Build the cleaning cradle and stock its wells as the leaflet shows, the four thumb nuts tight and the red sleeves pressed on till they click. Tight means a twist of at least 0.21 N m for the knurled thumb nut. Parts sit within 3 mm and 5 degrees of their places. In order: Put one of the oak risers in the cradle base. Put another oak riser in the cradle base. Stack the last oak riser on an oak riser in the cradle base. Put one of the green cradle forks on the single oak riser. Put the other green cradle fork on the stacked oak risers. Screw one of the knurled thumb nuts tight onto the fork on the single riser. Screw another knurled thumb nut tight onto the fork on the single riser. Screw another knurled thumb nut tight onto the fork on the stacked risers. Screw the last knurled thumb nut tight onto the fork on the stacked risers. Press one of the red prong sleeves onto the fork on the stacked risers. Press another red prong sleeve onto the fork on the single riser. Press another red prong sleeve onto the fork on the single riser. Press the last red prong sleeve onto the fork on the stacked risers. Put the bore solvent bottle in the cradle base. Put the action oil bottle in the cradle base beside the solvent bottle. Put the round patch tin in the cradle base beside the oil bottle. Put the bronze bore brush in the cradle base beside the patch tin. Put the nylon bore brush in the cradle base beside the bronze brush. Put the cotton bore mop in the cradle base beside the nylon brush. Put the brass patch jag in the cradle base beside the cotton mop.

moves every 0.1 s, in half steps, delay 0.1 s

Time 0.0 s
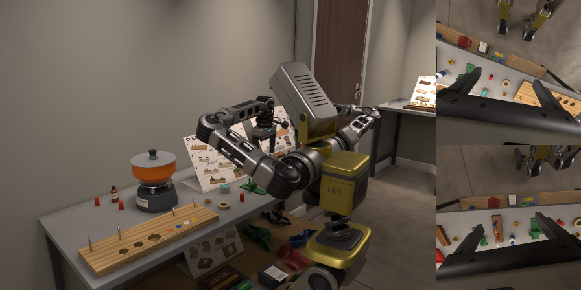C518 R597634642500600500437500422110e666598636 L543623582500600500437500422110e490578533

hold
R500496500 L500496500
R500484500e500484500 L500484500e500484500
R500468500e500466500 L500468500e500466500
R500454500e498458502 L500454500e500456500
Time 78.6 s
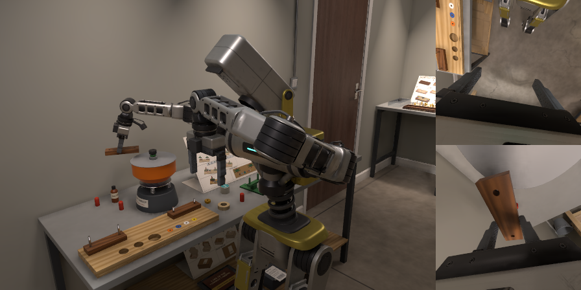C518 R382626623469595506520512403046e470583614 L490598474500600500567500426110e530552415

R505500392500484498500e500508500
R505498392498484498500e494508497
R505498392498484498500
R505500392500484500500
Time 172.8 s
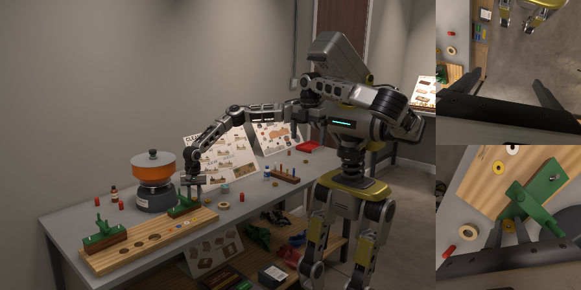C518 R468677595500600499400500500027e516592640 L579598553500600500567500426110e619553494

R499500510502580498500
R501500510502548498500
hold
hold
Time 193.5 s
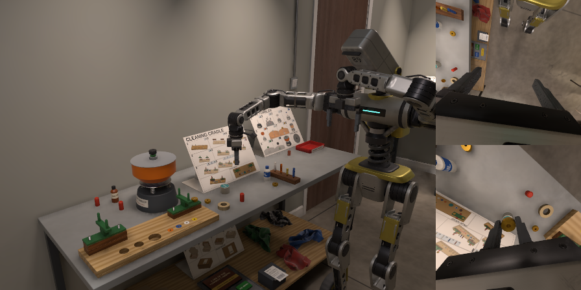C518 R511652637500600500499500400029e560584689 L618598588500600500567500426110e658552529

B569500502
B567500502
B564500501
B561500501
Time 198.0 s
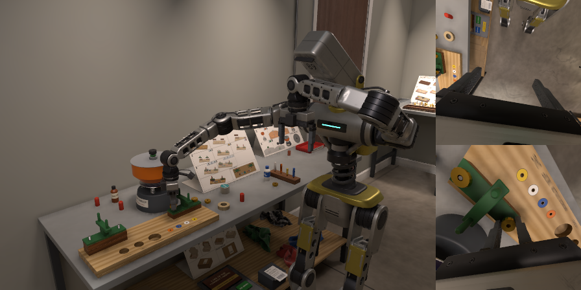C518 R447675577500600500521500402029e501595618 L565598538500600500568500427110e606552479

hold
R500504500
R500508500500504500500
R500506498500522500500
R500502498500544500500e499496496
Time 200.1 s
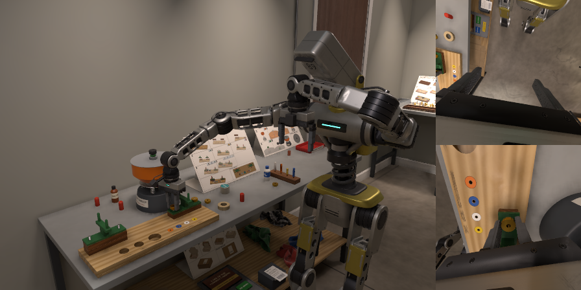C518 R447676577500600499416500555029e501594617 L565598538500600500568500427110e606552479

hold
R502502500500498500500
hold
R498500500500494500500
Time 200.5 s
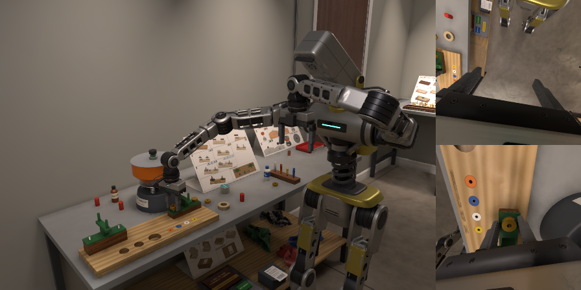C518 R447677577500600500416500554039e501595617 L565598538500600500568500427110e606552479

R500500500500468500500
R500498500500436500500e498498498
R500498500500410500500
R500498500500396500500
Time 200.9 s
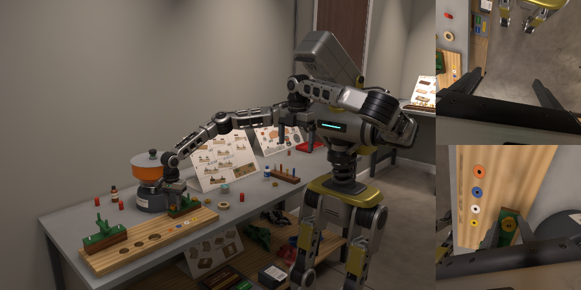C518 R447676577500600500401500514039e501594617 L565598538500600500568500427110e606552479

R500500500500390500500e500500500
R500500500500390500500
R500500498500390500500
R500502502500390500500
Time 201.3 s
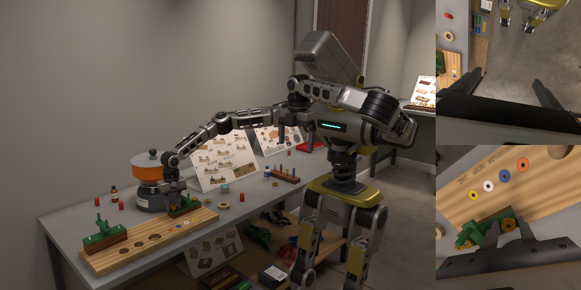C518 R447676577500600500417500445039e501595617 L565598538500600500568500427110e606552479

R498500502500390500500e498502498
R500500500500390500500
R500498498500390500500
R500500500500390500500
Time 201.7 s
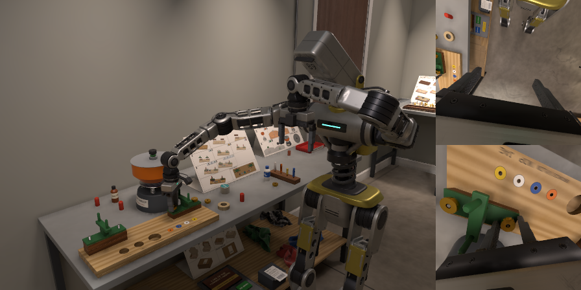C518 R447676577500600500495500400039e501596618 L565598538500600500568500427110e606552479

R500500500500390500500e497498496
R500500500500390500500
R500498498500390500500
R500500502502390500500
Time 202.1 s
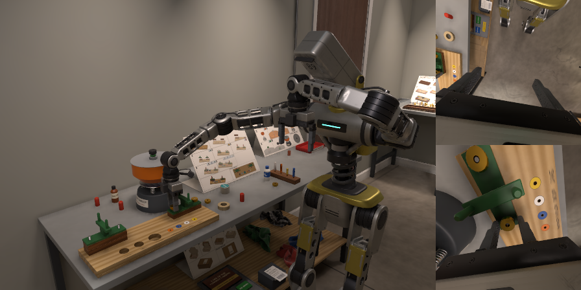C518 R447676577500600500563500422039e501596618 L565598538500600500568500427110e606552479

R500500500500390500500
R500500500500392500500e500498500
R500500500500402500500
R500500498500420500500
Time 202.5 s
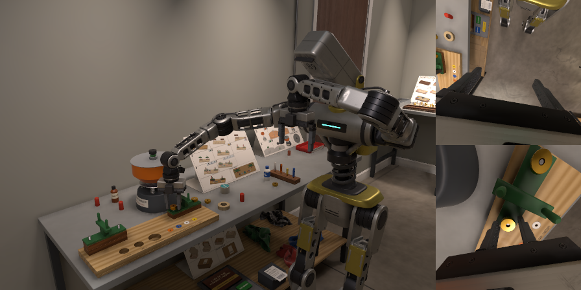C518 R447676577500600500600500492039e501596618 L565598538500600500568500427110e606552479

R500500500500454500500
R500500502500484500500
hold
hold
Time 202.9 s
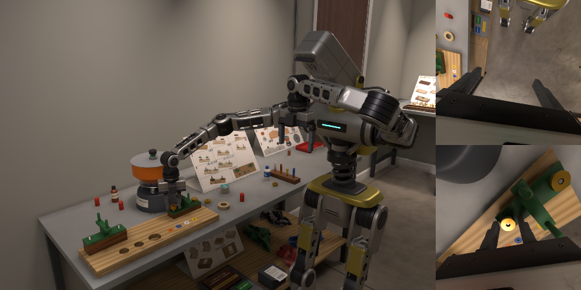C518 R447676577500600500598500521039e501597618 L565598538500600500568500427110e606552479

R500500500500502500461
hold
R502500500500500500500
hold
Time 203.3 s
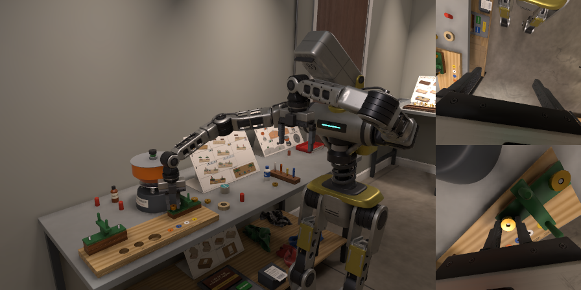C518 R447676577500600500598500521029e501597618 L565598538500600500568500427110e606552479

R500500500500504500500
R500500500500532500500
R500500500500566500500
R502500500500590500500e498494498
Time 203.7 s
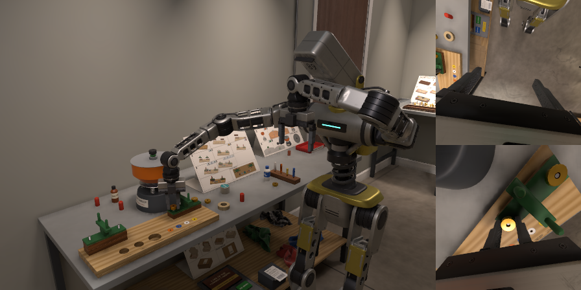C518 R447676577500600500600500504029e501597618 L565598538500600500568500427110e606552479

R502500500500604500500
R502500500500608500500
R502500500500610500500
R502500500500610500500e497494496
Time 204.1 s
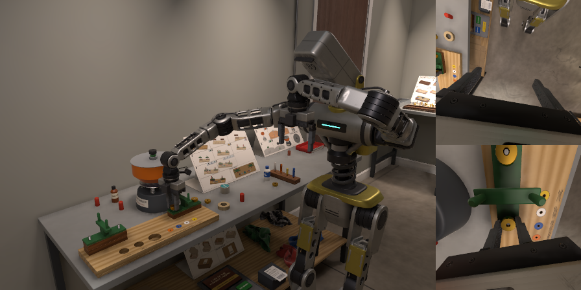C518 R447676577500600500567500425029e501596618 L565598538500600500568500427110e606552479

R502500500500610500500
R502500498500610500500
R502500498500610500500
R502500498500610500500e500496498
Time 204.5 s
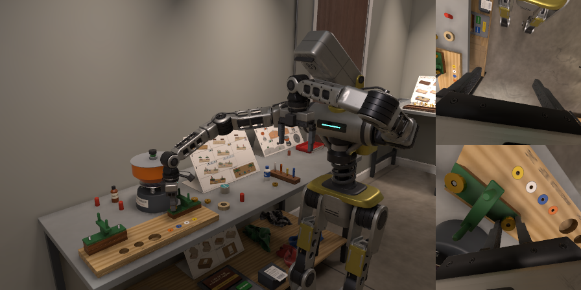C518 R447676577500600500500500400029e501596618 L565598538500600500568500427110e606552479

R502500498500610500500
R502500498500610500500
R502500498500610500500e500496498
R502500498500610500500
